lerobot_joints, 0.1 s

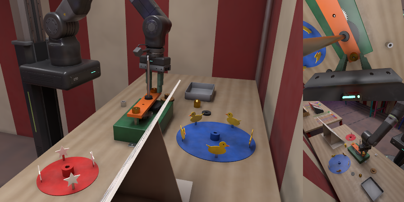R joints 2 51 86 -6 43 -76, 578 -96 113, 1 -7 -100, -98 20 -2, 38. Torso joints 497. Base. Camera 959 -911 426, -40 83 -38, 90 43 -1
{"j1.pos": 1.7, "j2.pos": 50.7, "j3.pos": 86.1, "j4.pos": -5.8, "j5.pos": 42.6, "j6.pos": -75.6, "grip.pos": 34, "t1.pos": 497.5, "forward.pos": 0.0, "left.pos": 0.0, "turn_left.pos": 0.0}

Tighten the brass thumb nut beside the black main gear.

{"j1.pos": 1.8, "j2.pos": 50.7, "j3.pos": 86.1, "j4.pos": -5.8, "j5.pos": 42.7, "j6.pos": -75.4, "grip.pos": 0, "t1.pos": 497.5, "forward.pos": 0.0, "left.pos": 0.0, "turn_left.pos": 0.0}
